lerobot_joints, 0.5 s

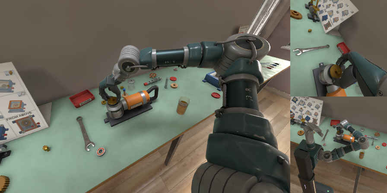R joints 122 53 -114 114 -85 49 -160, 513 -91 996, 0 0 -100, 75 66 0, 43, tips 14 17 124, 24 75 125, 6 75 125, -9 41 60, -21 40 54. Torso joints 608. Base. Head -30 42. Camera 125 -45 1336, 64 -37 -67, -50 -87 0
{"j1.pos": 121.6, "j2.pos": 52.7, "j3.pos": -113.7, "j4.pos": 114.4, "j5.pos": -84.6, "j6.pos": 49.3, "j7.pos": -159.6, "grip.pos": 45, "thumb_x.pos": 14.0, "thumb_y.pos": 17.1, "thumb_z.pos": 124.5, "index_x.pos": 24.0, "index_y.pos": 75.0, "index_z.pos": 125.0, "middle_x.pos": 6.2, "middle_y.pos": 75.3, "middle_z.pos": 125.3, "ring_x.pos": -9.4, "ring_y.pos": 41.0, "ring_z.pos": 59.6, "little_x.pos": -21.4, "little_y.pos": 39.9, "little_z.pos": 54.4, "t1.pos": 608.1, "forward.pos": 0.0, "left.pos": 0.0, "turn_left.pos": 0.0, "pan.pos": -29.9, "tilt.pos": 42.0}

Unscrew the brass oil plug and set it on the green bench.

{"j1.pos": 124.8, "j2.pos": 50.1, "j3.pos": -116.9, "j4.pos": 118.2, "j5.pos": -96.7, "j6.pos": 52.9, "j7.pos": -133.1, "grip.pos": 54, "thumb_x.pos": 14.4, "thumb_y.pos": 11.4, "thumb_z.pos": 124.5, "index_x.pos": 24.2, "index_y.pos": 81.3, "index_z.pos": 125.1, "middle_x.pos": 6.1, "middle_y.pos": 81.6, "middle_z.pos": 125.4, "ring_x.pos": -9.5, "ring_y.pos": 41.1, "ring_z.pos": 59.4, "little_x.pos": -21.3, "little_y.pos": 39.9, "little_z.pos": 55.0, "t1.pos": 608.3, "forward.pos": -0.1, "left.pos": -0.2, "turn_left.pos": 0.0, "pan.pos": -29.9, "tilt.pos": 42.0}
